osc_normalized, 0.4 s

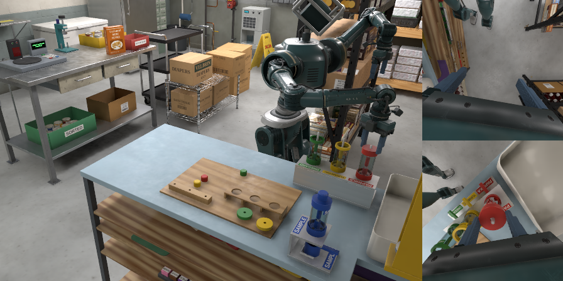R 544 -285 232, 0 -1 -100, 98 -20 0, 55. L 304 246 351, 0 0 -100, -1 100 0, 110. Base. Camera 963 -1516 861, -64 61 -47, 69 73 1

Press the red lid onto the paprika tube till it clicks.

[0.001, 0.001, -0.035, 0.000, 0.000, 0.000, -0.26, 0.000, 0.000, 0.000, 0.000, 0.000, 0.000, -1.00, 0.000, 0.000, 0.000]
